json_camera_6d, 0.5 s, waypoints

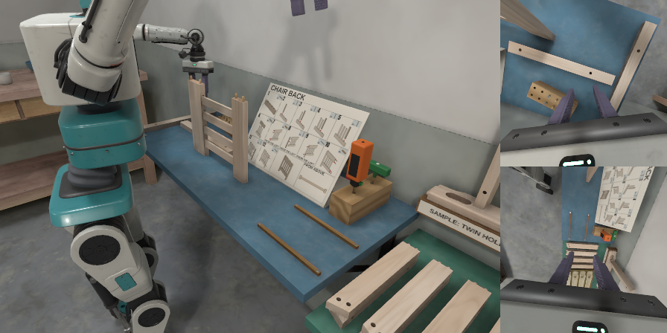R 109 -296 580, 20 88 42, 80 -40 45, 48. L -223 -294 1395, -1 92 40, -90 -18 40, 47. Base. Camera 563, 1 -87 -49
{"right": {"position": [0.109, -0.296, 0.580], "rotation": [-0.562, -0.247, 0.789, 0.801, -0.399, 0.445], "gripper": 0.048}, "left": {"position": [-0.223, -0.294, 1.395], "rotation": [-0.437, 0.354, -0.827, -0.900, -0.182, 0.397], "gripper": 0.047}, "base": [0.000, 0.000, 0.000]}

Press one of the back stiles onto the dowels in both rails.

{"right": {"position": [0.109, -0.296, 0.580], "rotation": [-0.562, -0.247, 0.790, 0.802, -0.399, 0.445], "gripper": 0.048}, "left": {"position": [-0.344, -0.255, 1.500], "rotation": [-0.797, 0.293, -0.528, -0.604, -0.386, 0.697], "gripper": 0.047}, "base": [0.000, 0.000, 0.000]}
